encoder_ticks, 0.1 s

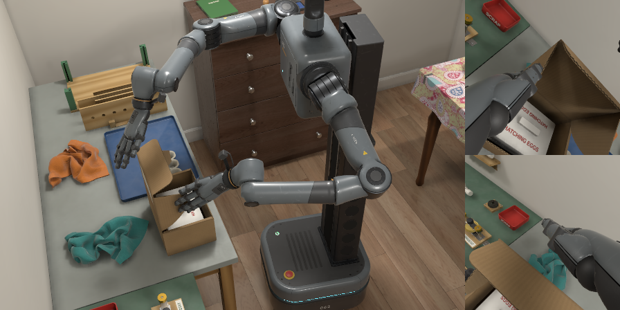R joints 93 13 -66 62 83 -66 49, 614 216 342, -32 20 -93, 87 45 -20, 27, tips 58 103 74, 33 140 100, 6 153 101, -22 144 97. L joints -25 60 13 117 -96 38 -102, 492 271 253, 41 -86 -30, -69 -51 52, 27, tips 58 -103 74, 33 -141 99, 6 -153 101, -22 -141 101. Torso joints 764. Base. Camera 497 1480 1456, -8 -73 -68, -98 16 -6
3102,2194,1294,2756,2994,1297,2602,27,58,103,74,33,140,100,6,153,101,-22,144,97,1768,2729,2199,3385,958,2486,891,27,58,-103,74,33,-141,99,6,-153,101,-22,-141,101,764,0,0,2048

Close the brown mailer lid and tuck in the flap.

3127,2132,1294,2651,3003,1293,2539,27,58,103,74,33,143,96,6,152,101,-22,144,97,1771,2730,2196,3385,958,2487,892,27,57,-103,74,33,-142,96,6,-153,101,-22,-140,101,764,0,0,2048
